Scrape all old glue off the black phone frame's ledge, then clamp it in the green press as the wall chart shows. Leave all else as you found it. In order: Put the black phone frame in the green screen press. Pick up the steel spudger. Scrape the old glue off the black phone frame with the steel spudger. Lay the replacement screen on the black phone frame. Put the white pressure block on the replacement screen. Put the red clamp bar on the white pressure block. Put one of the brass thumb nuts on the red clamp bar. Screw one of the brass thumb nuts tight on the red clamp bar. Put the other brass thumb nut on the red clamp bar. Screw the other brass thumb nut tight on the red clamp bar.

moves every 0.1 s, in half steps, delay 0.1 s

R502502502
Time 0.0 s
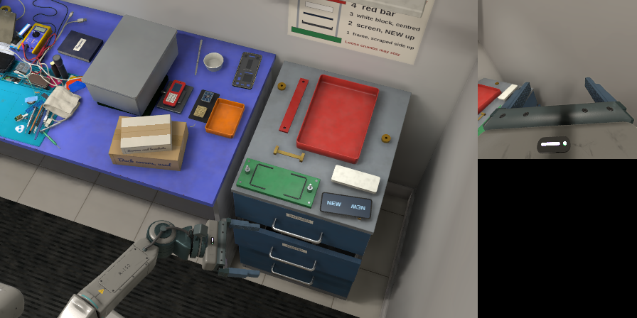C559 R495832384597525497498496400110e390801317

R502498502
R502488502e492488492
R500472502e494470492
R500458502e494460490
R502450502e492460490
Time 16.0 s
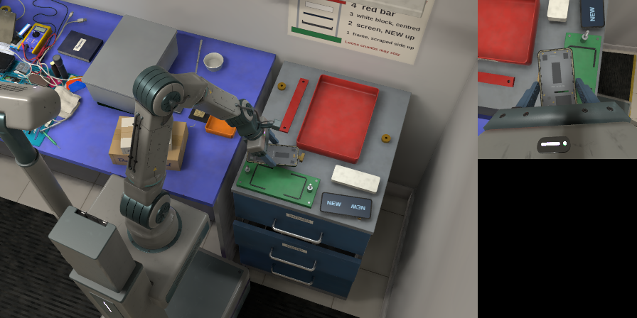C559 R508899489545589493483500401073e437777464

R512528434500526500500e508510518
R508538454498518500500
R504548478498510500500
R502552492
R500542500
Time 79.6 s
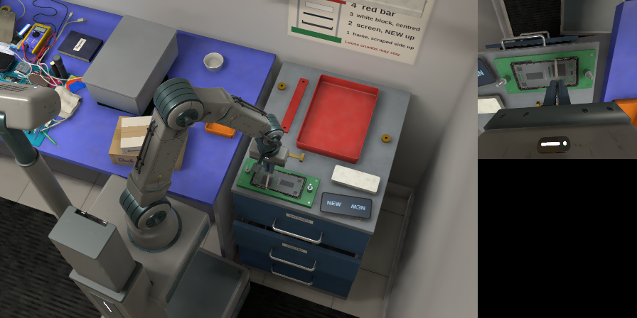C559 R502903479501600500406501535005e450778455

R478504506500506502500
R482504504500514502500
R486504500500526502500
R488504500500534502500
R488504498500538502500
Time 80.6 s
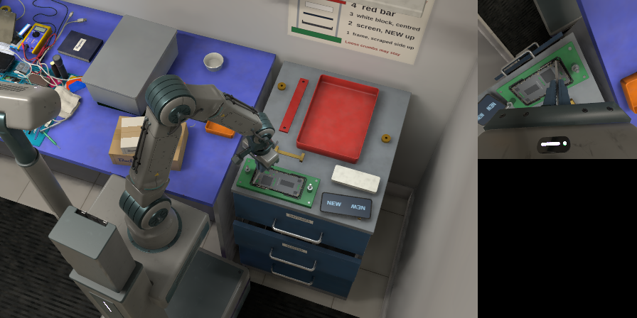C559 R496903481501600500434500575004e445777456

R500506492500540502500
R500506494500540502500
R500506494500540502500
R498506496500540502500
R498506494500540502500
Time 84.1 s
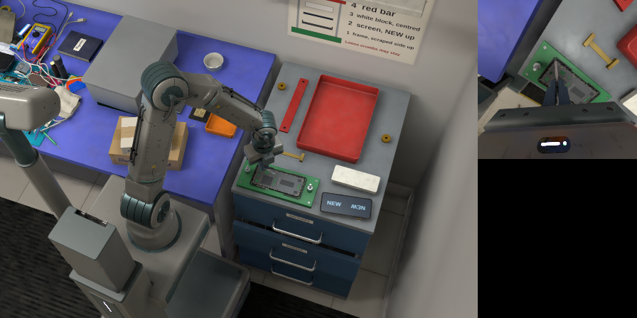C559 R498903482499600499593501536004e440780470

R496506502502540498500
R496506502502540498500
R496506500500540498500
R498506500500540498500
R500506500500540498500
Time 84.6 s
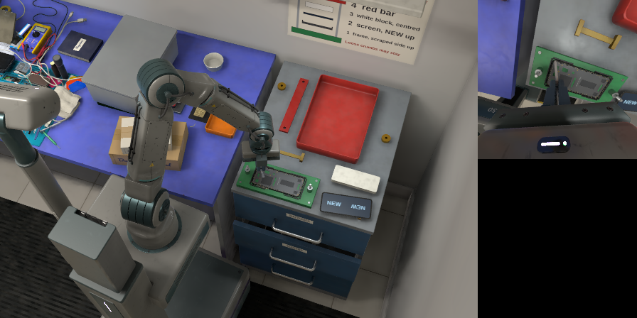C559 R496903481499600500600501501005e438781472

R502506498500538498500
R506504498500540498500
R510504498500538498500
R516504498500524498500
R520504498502512498500
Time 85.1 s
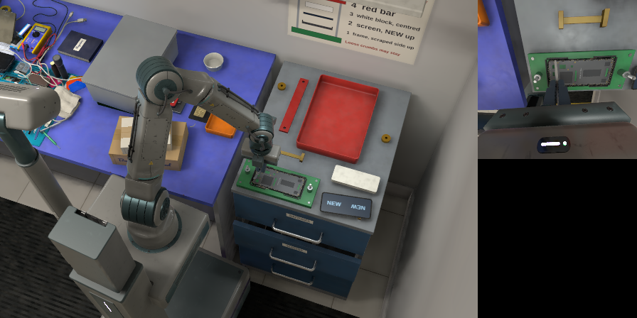C559 R496903480499600499595501468005e437782475

R524504496
R524504494
R524504494
R524504496
R522504496500500498500
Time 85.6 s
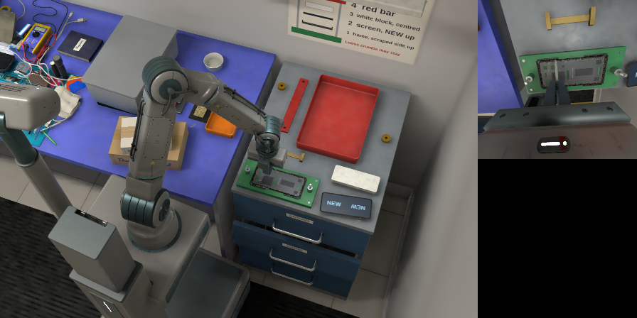C559 R501903478499600500594501465004e440783476

R522504496
R524504494
R524504494
R522504496
R522502496
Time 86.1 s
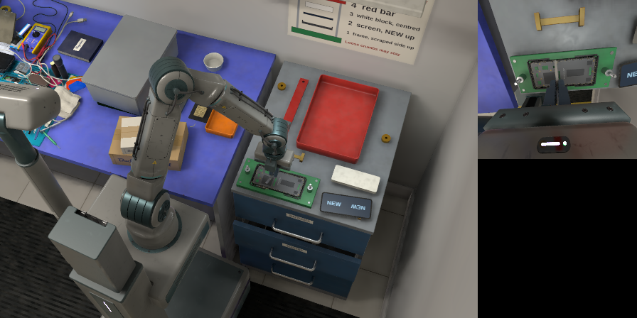C559 R506903477499600500594501465005e443785477

R516502498
hold
hold
hold
R504490502
R502474502
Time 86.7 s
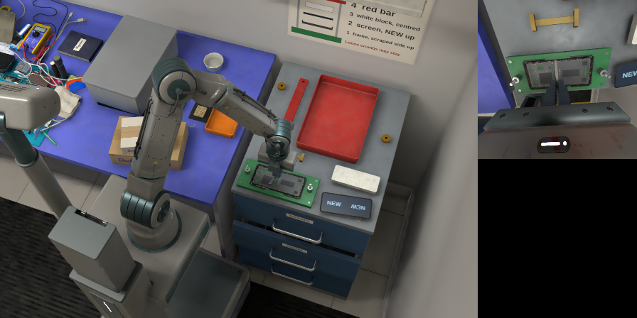C559 R508903476499600500594501465004e445786478

R494464510500494498500
R488464520500484500500
R482476534500474500500
R476486544500466500500
R470492550500462500500
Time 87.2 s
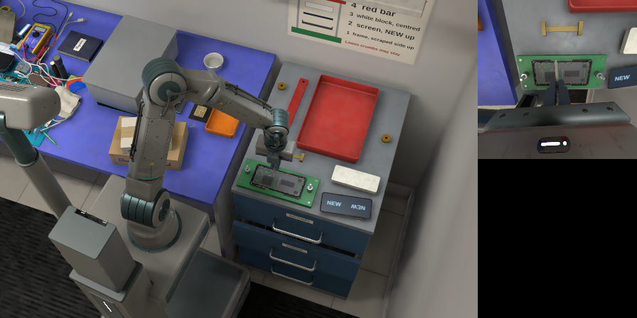C559 R506895480500600500597500476004e439782474

R470494550500462500500
R472494550500464500500
R472494550500464500500
R470494550500462502500
R472494548500462502500
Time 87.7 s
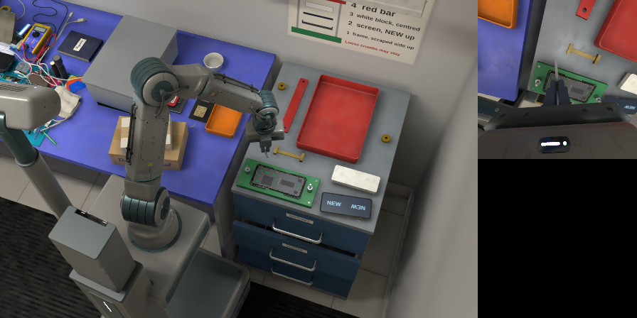C559 R499893494500600500599500510004e434780473

R472496548500464500500
R470496550500464500500
R470498550500462500500
R472498550502462500500
R472498548502464500500
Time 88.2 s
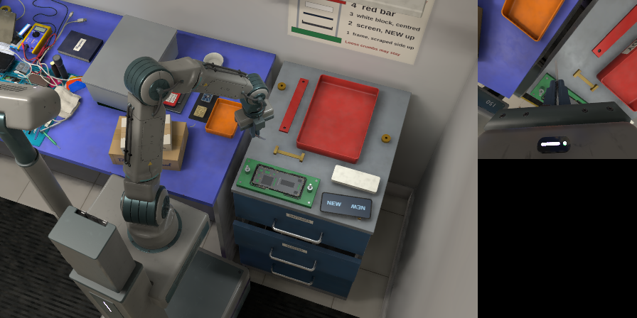C559 R491891507500600500590500544004e430780473

R472498548500464500500
R472498550500462500500
R472498550500462500500
R470500548500464500500
R470500548500464500500
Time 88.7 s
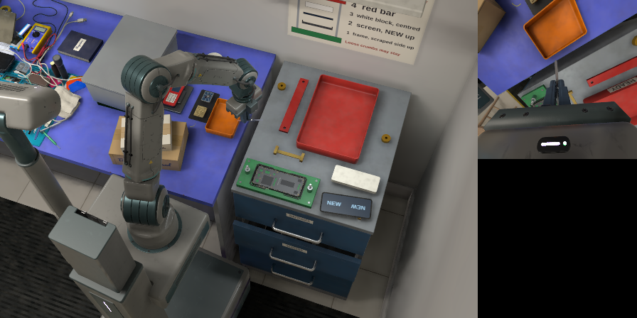C559 R484890520500600500569500572004e428780475

R472500548500462500500
R472498550500462500500
R470500550500464500500
R470500548500464500500
R472500548500462500500
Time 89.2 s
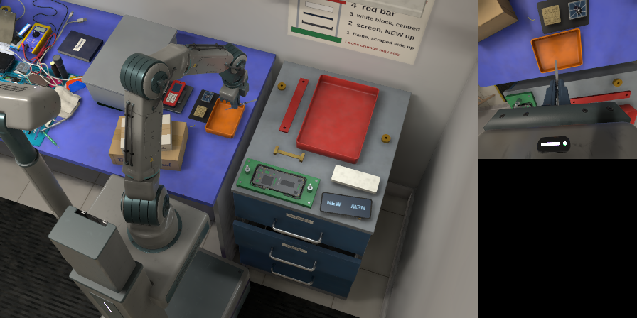C559 R476889533500600500540500592004e427782479

R472500548502462500500
R472500548502464500500
R472500548500464500500
R472500550500462500500
R472502550500462500500
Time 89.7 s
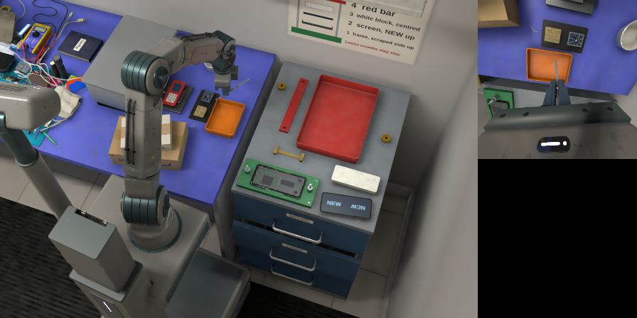C559 R468889546500600500506500600004e426785484

R472502548500464500500
R470502548500464500500
R472502548500462500500
R472500548500462500500
R472502548500464502500
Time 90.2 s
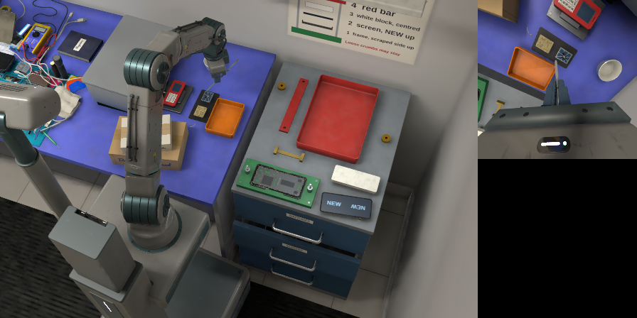C559 R460889560500600500471500596004e426789490

R472502548502464500500
R472504548502462500500
R470502548500462500500
R472504548500464500500
R472504548500464500500
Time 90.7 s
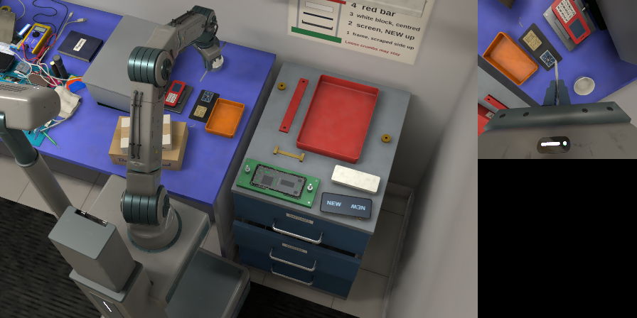C559 R453889573500600500440500580004e427795497

R472504548500462500500
R472506550502462500500
R472508548502464500500
R472508548500464500500
R470508548500464500500
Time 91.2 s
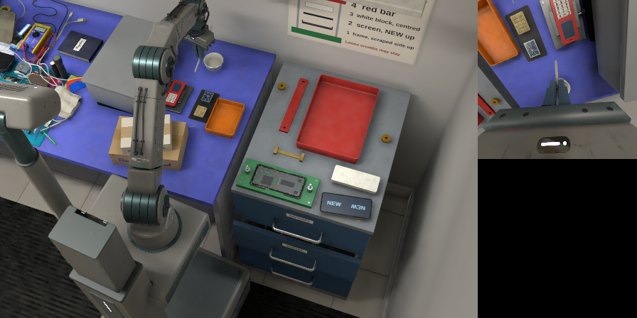C559 R445890586500600500416500554004e427803505

R474510546500464500500
R478518538502470500500
R484530530502478500500
R488544518500486500500
R494554510500492500500
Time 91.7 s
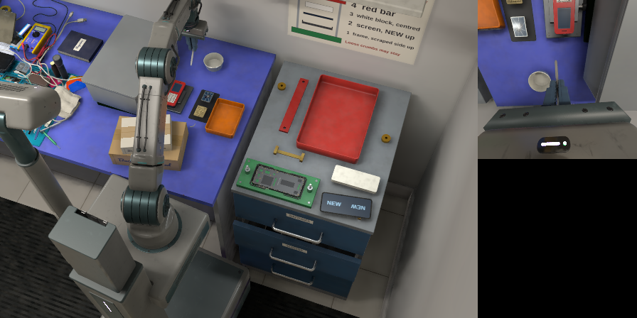C559 R439893597500600500404500528004e427813513

R498558504
R500556500
R500542502
R502532504
R504526510
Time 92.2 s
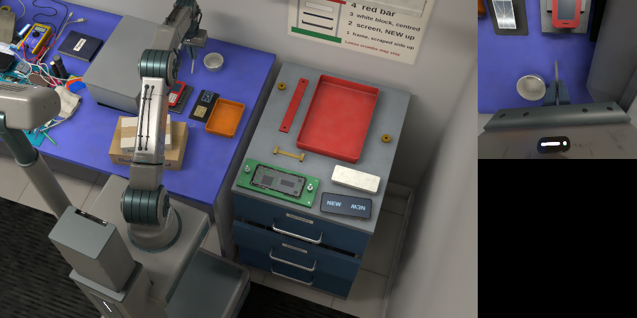C559 R438907599500600500403500524004e427820517

R506528516
R506536518
R504538516
R502536510
R502532506
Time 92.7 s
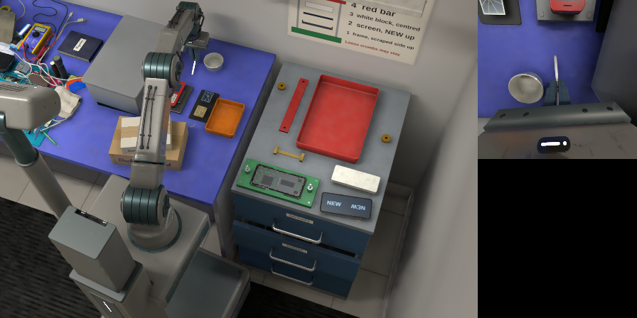C559 R439914603500600500403500524005e428828520

R502526502
R502522500
R500514500
hold
hold
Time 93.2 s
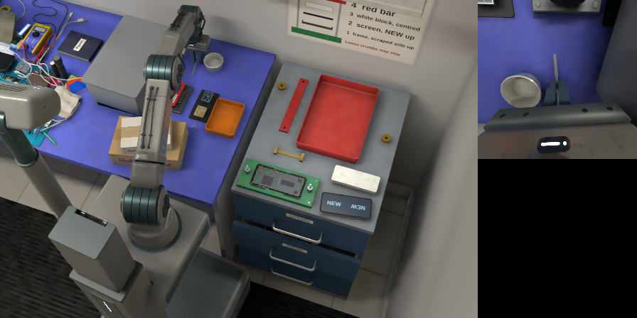C559 R439919604500600500403500524005e428831522

hold
R500506498500500500511
hold
hold
hold
R500502500
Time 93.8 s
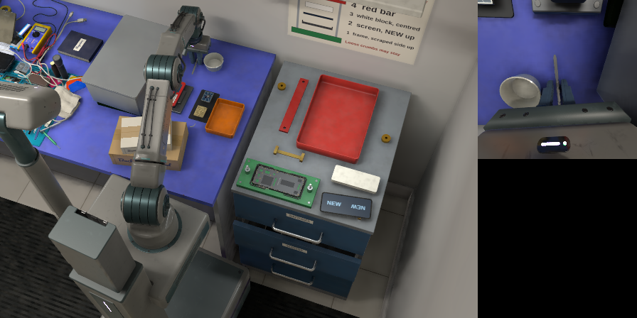C559 R439919603500600500403500524016e428831522

hold
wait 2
R500492500
R502478500
R502458498500498500500
R506446492500496500500
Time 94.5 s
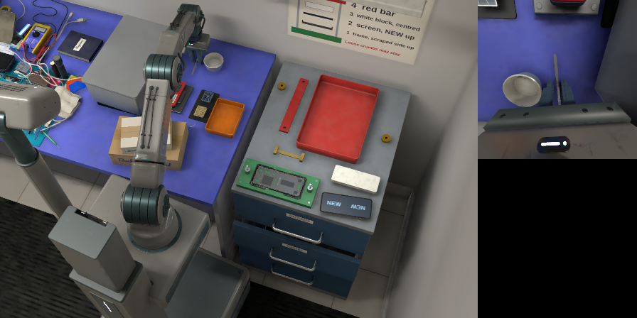C559 R439916603500600500403500524016e428830521

R520448474498492500500
R536460452496486500540
R552472432494480500540
R564480418494476500540
R570486414494474500531
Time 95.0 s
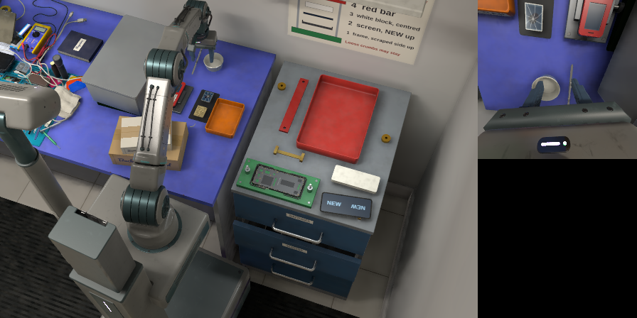C559 R448904592500600497401500512069e432817514

R570488412492472500500
R568490412492472500500
R568490412492472500500
R570492410492474498500
R570494410492474498500e520466458
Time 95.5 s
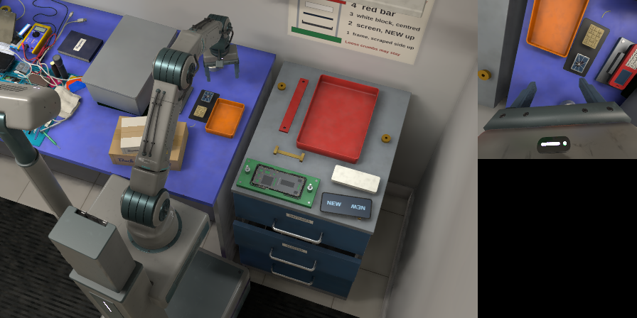C559 R467901568501600491401500486086e441803501

R570496412492472498500
R570496412492472498500
R570496412492474498500
R570496412492474496500
R570498412494474496500
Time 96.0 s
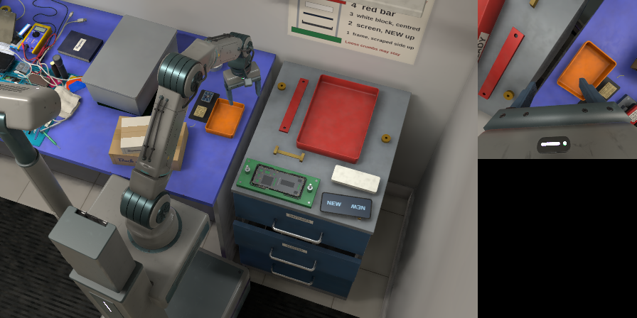C559 R485899544506599485408500462086e447794489

R572498412494472496500
R572498412492472496500
R570500412492474496500
R572500412494474494500
R572500412494474494500
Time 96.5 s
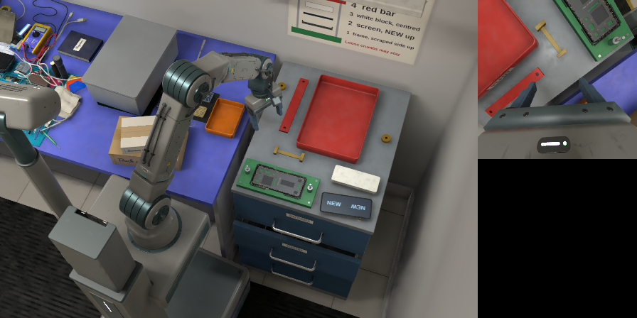C559 R504899520513597482420500439086e452789478

R572498412494474494500
R572500412494472494500
R572502414496472494500
R570502414496474494500
R570502414496474494500
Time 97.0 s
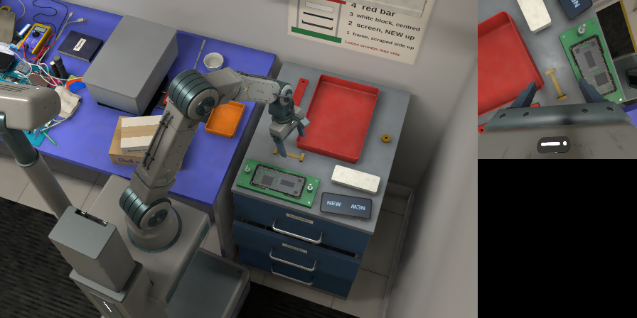C559 R524898497523596482438500421086e457786467

R572504412496472494500
R572506412496472492500
R572508414496474492500
R570510416496474492500
R570512414496474494500
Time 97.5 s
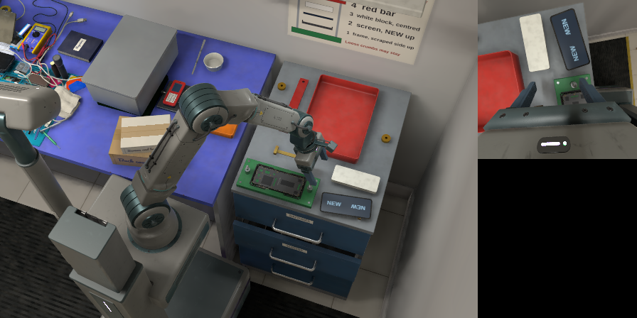C559 R543899473533593486460500408086e464786457

R570512414498474494500
R566514420498476492500
R544524446498482494500
R520530476
R506520494500498498500
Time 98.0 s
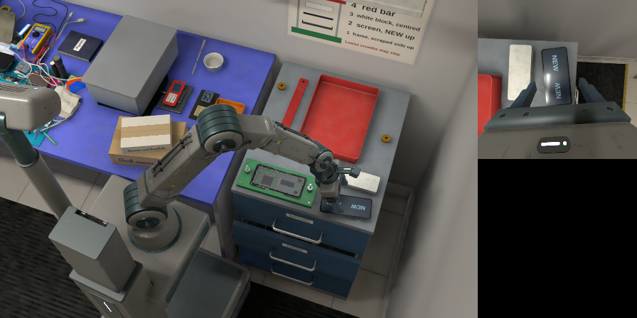C559 R558904455539592492480500402086e473789444

hold
hold
R500502502500500500500
hold
R502510500
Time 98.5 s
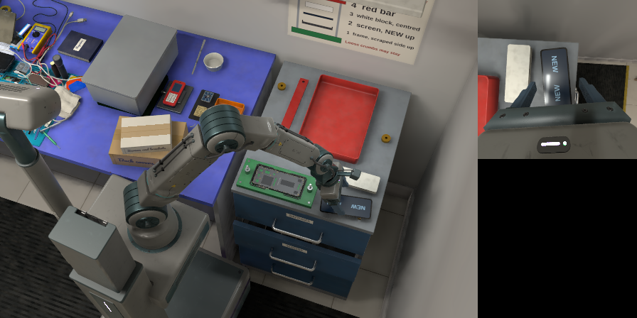C559 R559905455540591492480500402086e475790444

R508522502
R514532502500498500500
R518536502
R516534500
R512530500
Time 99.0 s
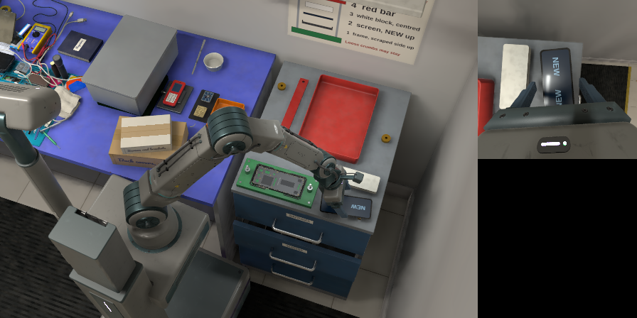C559 R562912455540591492481500402086e479794446

R508522498
R504514498
R502508500
hold
hold
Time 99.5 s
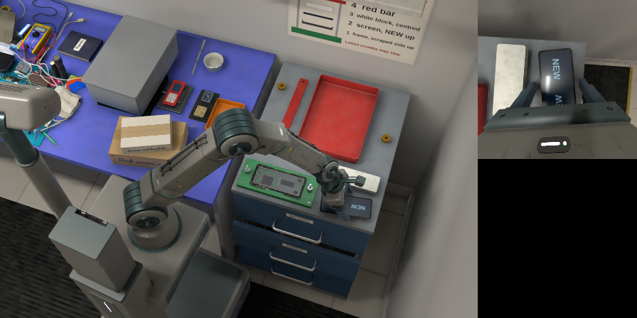C559 R563916455540591492481500402086e482798447

R500502500500500500497
hold
R500502500500500500497
hold
R500502500500500500497
hold
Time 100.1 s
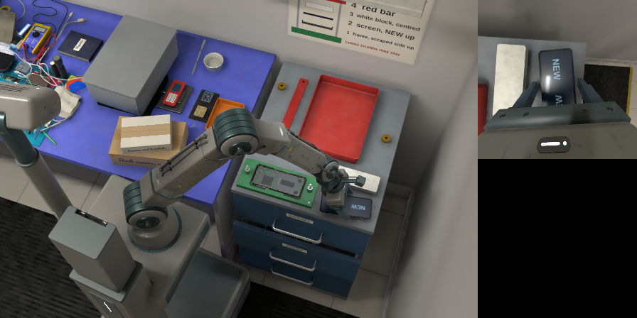C559 R563916455540591492481500402081e482798447

R500502500500500500497
hold
R500502500500500500497
hold
R498502500500500500497
